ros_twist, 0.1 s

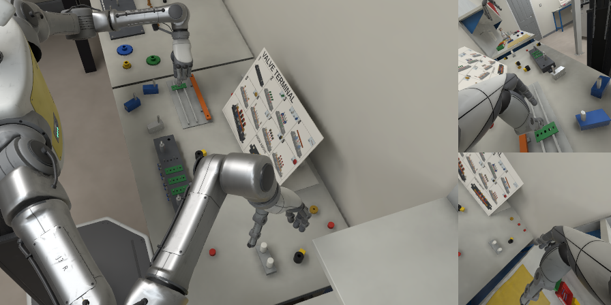R 539 -432 370, -17 -26 -95, 95 20 -23, 104, tips 9 -10 133, 25 112 135, 6 113 135, -11 113 131. L 519 384 81, -18 -4 -98, -1 100 -4, 17, tips 15 -27 134, 17 -74 136, 7 -47 80, -11 -43 71. Base. Camera 295 -797 1221, 21 56 -80, 95 -32 2

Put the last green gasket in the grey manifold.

right_twist: {linear: {x: 0.000, y: 0.000, z: 0.000}, angular: {x: 0.00, y: 0.00, z: 0.00}}
right_gripper: {position: 0.104}
right_thumb: {thumb_x: 0.000, thumb_y: 0.000, thumb_z: 0.000}
right_index: {index_x: 0.000, index_y: 0.000, index_z: 0.000}
right_middle: {middle_x: 0.000, middle_y: 0.000, middle_z: 0.000}
right_ring: {ring_x: 0.000, ring_y: 0.000, ring_z: 0.000}
left_twist: {linear: {x: 0.028, y: 0.052, z: -0.089}, angular: {x: -0.03, y: 0.06, z: -0.02}}
left_gripper: {position: 0.017}
left_thumb: {thumb_x: 0.000, thumb_y: 0.000, thumb_z: 0.000}
left_index: {index_x: 0.000, index_y: 0.000, index_z: 0.000}
left_middle: {middle_x: 0.000, middle_y: 0.000, middle_z: 0.000}
left_ring: {ring_x: 0.000, ring_y: 0.000, ring_z: 0.000}
cmd_vel: {linear: {x: 0.000, y: 0.000}, angular: {z: 0.00}}
